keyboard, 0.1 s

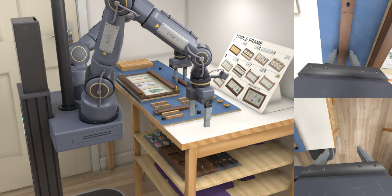R 168 533 1154, 0 100 0, 38 0 -92, 92. L 162 631 1860, 0 100 0, -92 0 -39, 39. Camera 653, -1 37 93, 100 3 0

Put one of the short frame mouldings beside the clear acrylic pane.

L> d1 x39
